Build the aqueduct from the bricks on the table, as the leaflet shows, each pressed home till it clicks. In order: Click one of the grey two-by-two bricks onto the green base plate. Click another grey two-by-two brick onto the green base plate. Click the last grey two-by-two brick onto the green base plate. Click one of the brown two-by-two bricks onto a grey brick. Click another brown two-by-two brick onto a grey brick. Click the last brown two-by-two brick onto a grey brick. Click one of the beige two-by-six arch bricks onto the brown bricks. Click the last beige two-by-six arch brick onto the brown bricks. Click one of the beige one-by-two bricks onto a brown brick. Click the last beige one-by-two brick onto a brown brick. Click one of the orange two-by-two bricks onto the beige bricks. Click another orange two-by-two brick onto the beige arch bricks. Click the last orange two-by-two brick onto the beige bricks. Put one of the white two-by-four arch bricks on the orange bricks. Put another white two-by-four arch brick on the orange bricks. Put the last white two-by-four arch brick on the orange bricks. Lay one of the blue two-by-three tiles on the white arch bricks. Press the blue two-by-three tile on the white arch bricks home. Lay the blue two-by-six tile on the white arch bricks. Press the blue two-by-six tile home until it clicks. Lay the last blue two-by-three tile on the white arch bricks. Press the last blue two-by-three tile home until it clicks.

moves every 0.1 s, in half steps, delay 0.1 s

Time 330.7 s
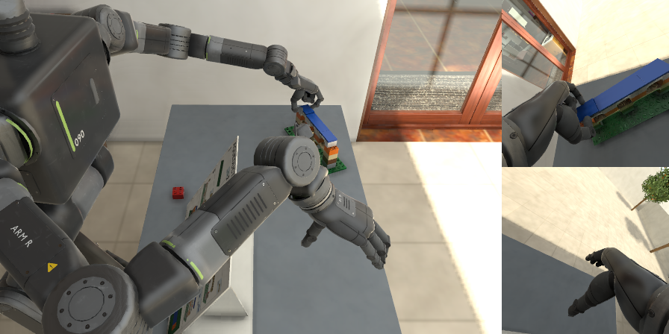C543 R538648357500600500599500485096t515488623i521606624m504606625r487607622l472604602e458610305 L545707536504600494407501464016t517474607i517432608m506455562r490457556l478458551e443645536

Lt500501500i500499500
Lt500501500
Lt500502500i500498500
Lt500503500i500497500
Lt499506501i499495500m500500502r500501501l500501501
Lt499505500m500501506r500501502l500500503
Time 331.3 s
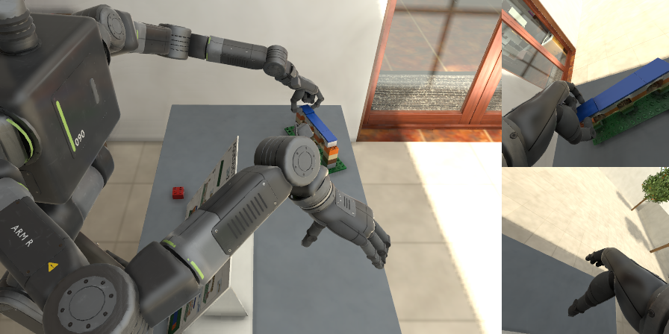C543 R538648358500600500599500485096t515488623i521606624m504606625r487607622l472604602e458610305 L545707536504600494407501463020t517477607i517429608m506455562r490457556l478458551e443645536

Lm500502507r500502506l500501504
Lt500500499m500501507r500501504
Lm500500506l501502505
Lr500500502l501502503
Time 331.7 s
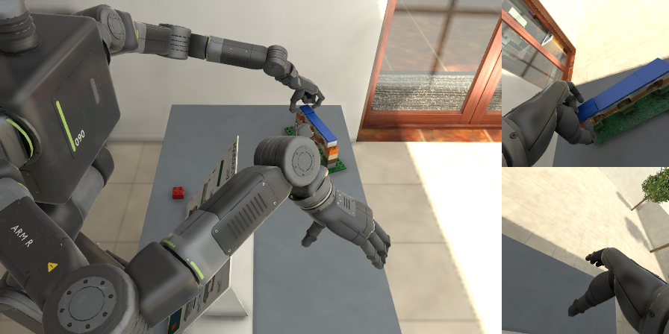C543 R538648357500600500599500485096t515488623i521606624m504606625r487607622l472604602e458610304 L545707536504600494407501463025t517481607i517426608m506457570r490459561l478459555e443645536

Ll501501503
Lm500500501r500500502
Lr500500502
L497486498r500500502l500500501
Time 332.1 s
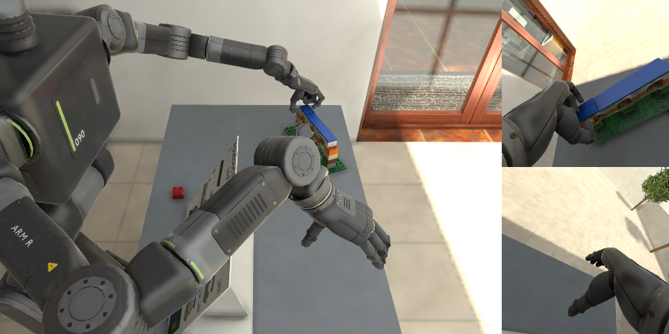C543 R538648357500600500599500485096t515488623i521606624m504606625r487607622l472604602e458610304 L545707536504600494407501463025t517481606i517425608m506457574r490459563l479461559e443645536

L497478498r500500502
L498480499
hold
hold
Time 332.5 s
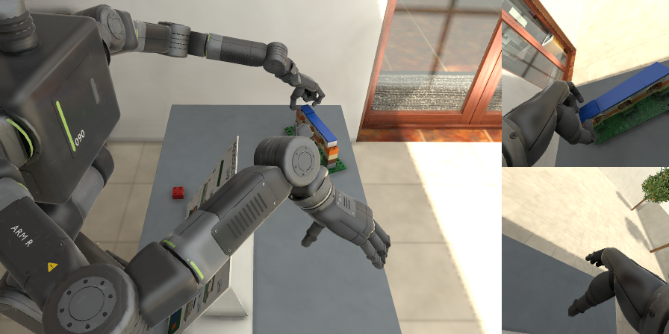C543 R538648357500600500599500485096t515488623i521606624m504606625r487607622l472604602e458610304 L545704536504600494407501463024t517481606i517425608m506457574r490459565l478461560e443644537

hold
L495498496508500499500t500498500i500503500
L492500494515500496500t501492500i501508500e495498504
L492500494512500497500t501489500i502512500
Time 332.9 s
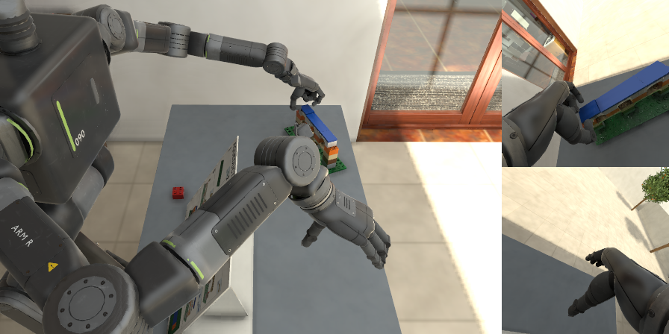C543 R538648357500600500599500485096t515488623i521606624m504606625r487607622l472604602e458610304 L545704535505600500407504464020t517478606i517429608m506457574r490459565l478461560e442644537

L495498496i501512500
Lt500493500i500505500
Li500505500
Lt500495500
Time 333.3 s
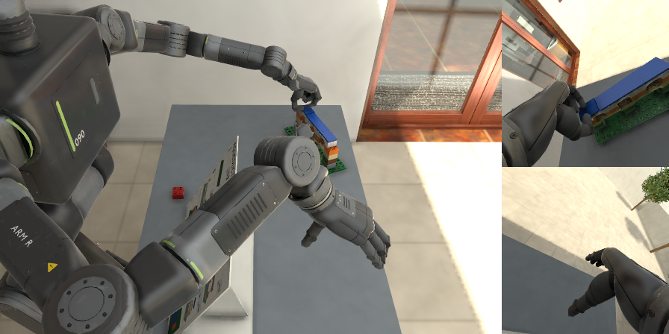C543 R538648357500600500599500485096t515488623i521606624m504606625r487607622l472604602e458610304 L544704535505600502407506464005t518468606i518439608m506457574r490459565l478461560e442644537

Lt500504499i501504499
Lt501498497i502509496m500500498r500500498l501500498
Lt500498500i500501500m500500501r500500501l501500500
L498504499t499498501m500500501
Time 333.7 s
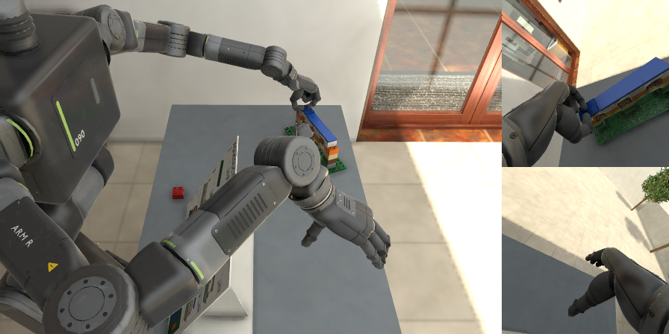C543 R538648357500600500599500485096t515488623i521606624m504606625r487607622l472604602e458610305 L545704535505600502407506464000t518466605i519446606m506457573r490459565l479461559e442644537

L498512499t499500501i499497501l500500501
L497516498t501497498i501504498m500500498r500500498l500500499
L496520499t500498501i499498501m500499500r500501500l499500500
L496526499t501500501i500499501
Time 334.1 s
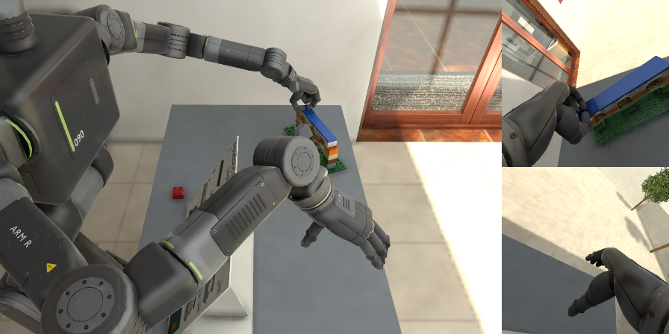C543 R537648357500600500599500485096t515488623i521606624m504606625r487607622l472604602e458610305 L545706535506600502407506464000t518463604i519446605m506457573r490460565l479461559e442645537

L496528499500500503500t500498500i500500501m500500498r500500498l500500498
L496526499m500500497r500500497l501499497
Lm500500497r500500497
Lt500501502m500500497r500500497l501499498
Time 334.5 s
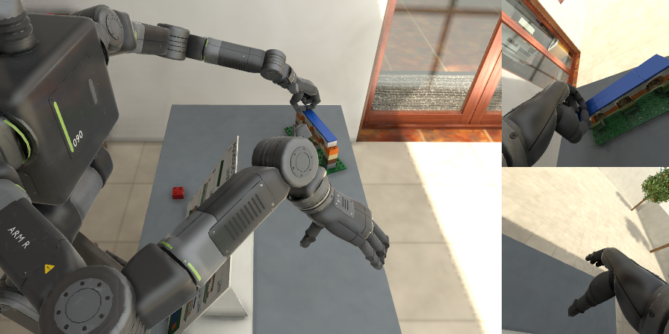C543 R537648357500600500599500485096t515488623i521606624m504606625r487607622l472604602e458610305 L545707535507600502407507464000t518460603i520446604m506456571r490460563l479460557e442646536

Lm500500497r500500497l500500498
L494518498t500502503i499499503l500500498
L494494498t501509510i498492510m500501500r499500500l501500500
L492464494t498524519i496475519m500501503r500500503l501501502
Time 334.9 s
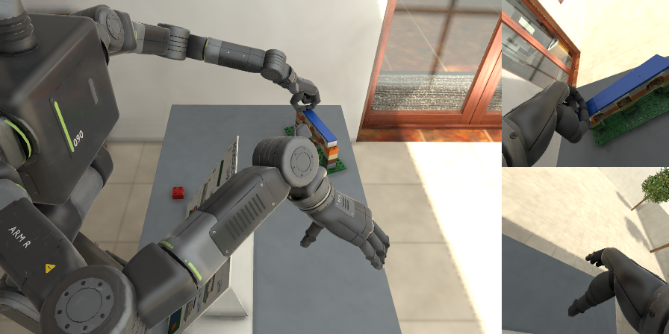C543 R537648357500600500599500485096t515488623i521606624m504606625r487607622l472604602e458610305 L545707535506600502407506464000t517461603i519446605m506456568r490460560l479460555e442646536

L480438480t498533519i495464518m500501504r500500504l500501504
L464424461500500503500t498530511i498470509m500499505r500499503l500501504
L448428443t500518503i500483502m500499503r500500502l500500502
L438440428498500503500t499508500r500500502l500500501
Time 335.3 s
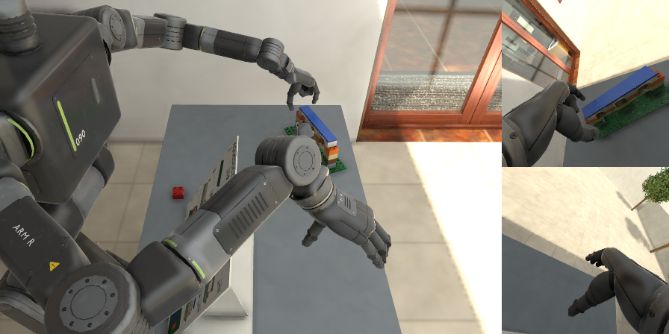C543 R538648358500600500599500485096t515488623i521606624m504606625r487607622l472604602e458610305 L540694530505600502407505464047t516496624i515410625m506457573r490460564l479461559e439640541

L433450422t499503500
L431454421498500503500e483458520
L431458421499500504500
L431460421
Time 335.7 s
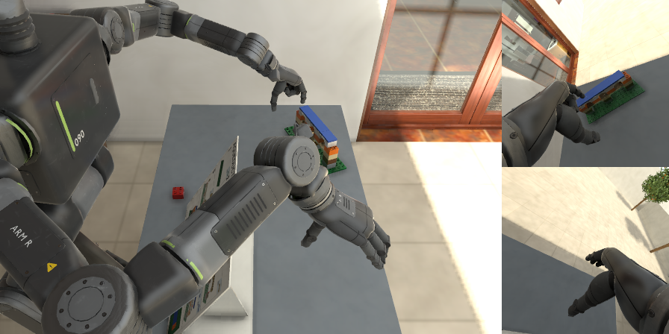C543 R538648357500600500599500485096t515488623i521606624m504606625r487607622l472604602e458610305 L525684512503600501407503463055t515501624i515405625m506456574r490460566l478461559e434629546

L433464425498500503500
L439474431498500503500
L458496452499500504500
L477514474
